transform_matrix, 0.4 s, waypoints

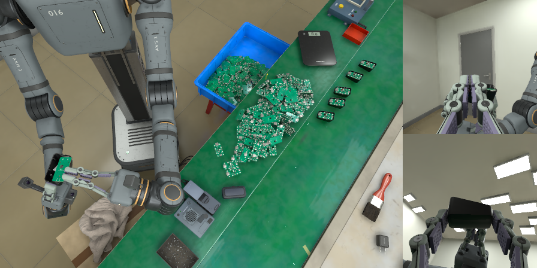R 548 -67 488, -15 43 89, 90 -31 30, 66. L 570 -19 527, -33 -89 32, -94 34 -2, 2. Camera 763 239 1135, -37 7 -93, 17 99 1
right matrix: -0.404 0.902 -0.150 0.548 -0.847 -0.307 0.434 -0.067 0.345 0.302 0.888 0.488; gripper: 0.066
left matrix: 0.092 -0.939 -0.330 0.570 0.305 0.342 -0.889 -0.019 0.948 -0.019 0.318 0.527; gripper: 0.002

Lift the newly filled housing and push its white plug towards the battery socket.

right matrix: -0.406 0.901 -0.156 0.548 -0.864 -0.323 0.386 -0.066 0.297 0.291 0.909 0.488; gripper: 0.056
left matrix: 0.090 -0.939 -0.331 0.569 0.260 0.343 -0.903 -0.020 0.962 -0.005 0.275 0.531; gripper: 0.000
